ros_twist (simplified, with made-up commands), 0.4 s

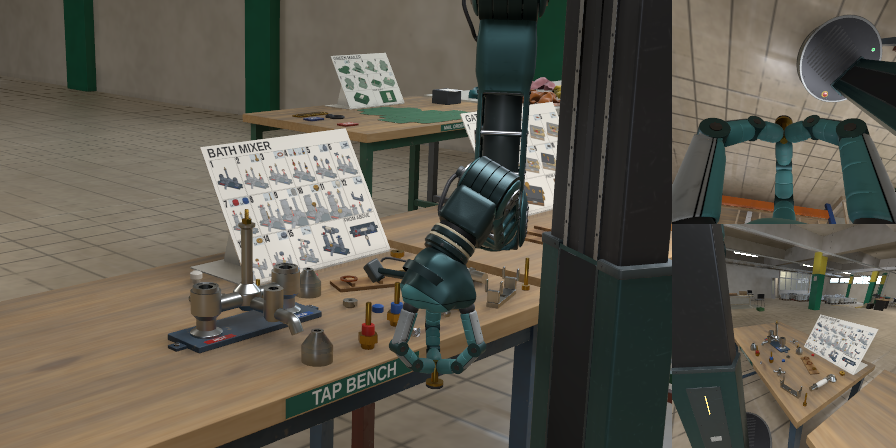R 279 239 980, 0 0 -100, -98 -20 0, 4, tips 0 -10 136, 9 5 136, -10 6 136. Base. Camera 774 1348 1465, -30 -92 -24, -95 31 1

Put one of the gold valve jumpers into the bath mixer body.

twist: {linear: {x: 0.001, y: -0.001, z: 0.000}, angular: {x: 0.00, y: 0.00, z: 0.00}}
gripper: {position: 0.000}
thumb: {thumb_x: 0.000, thumb_y: 0.000, thumb_z: 0.000}
index: {index_x: 0.000, index_y: 0.000, index_z: 0.000}
middle: {middle_x: 0.000, middle_y: 0.000, middle_z: 0.000}
cmd_vel: {linear: {x: 0.008, y: -0.001}, angular: {z: -0.383}}
